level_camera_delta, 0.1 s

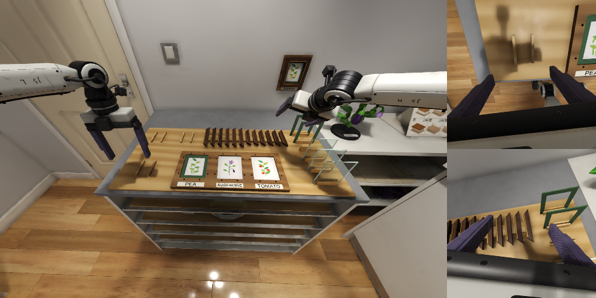R 284 322 530, 2 72 69, 94 22 -26, 116. L -335 377 374, 1 99 -10, 100 0 6, 115. Base. Head 3 43. Camera 501, 0 68 73, 100 0 0

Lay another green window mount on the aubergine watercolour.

R550501505500484485500 L500500500 B500500500
